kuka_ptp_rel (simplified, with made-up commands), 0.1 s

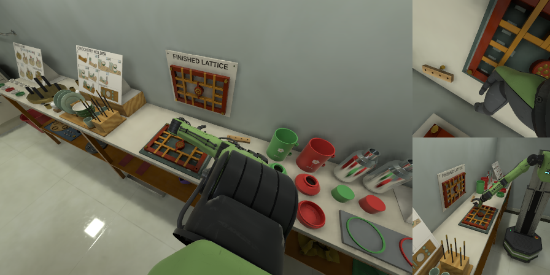R joints 10 42 74 -93 -94, 356 -632 86, -19 -96 -20, -8 22 -97, 11, tips 15 28 124, 15 66 125, 6 43 74, -10 40 66. Torso joints 738. Base. Head -65 48. Camera 84 -72 712, 28 -61 -74, -91 -42 0

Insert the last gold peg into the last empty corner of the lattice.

PTP_REL {A1 2.09, A2 0.69, A3 -4.89, A4 -0.92, A5 -5.84}
GRIP(10.5)
